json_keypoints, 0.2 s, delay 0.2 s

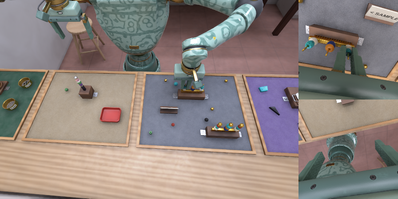R 373 -175 259, 0 0 -100, 0 -100 0, 110. L 487 274 84, 0 0 -100, -1 -100 0, 12. Base. Camera 881 168 657, -49 -7 -87, -6 100 -5
{"right": {"points": [372.9, -175.3, 378.5, 372.8, -110.3, 258.5, 372.8, -240.3, 258.6]}, "left": {"points": [487.6, 273.4, 204.1, 486.9, 258.1, 84.1, 487.1, 289.8, 84.2]}, "base": [0.0, 0.0, 0.000]}

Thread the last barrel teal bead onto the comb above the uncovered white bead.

{"right": {"points": [372.8, -175.3, 378.5, 372.7, -110.3, 258.5, 372.7, -240.3, 258.5]}, "left": {"points": [488.1, 273.5, 203.6, 487.3, 248.8, 83.5, 487.7, 299.2, 83.7]}, "base": [0.1, -0.2, 0.000]}
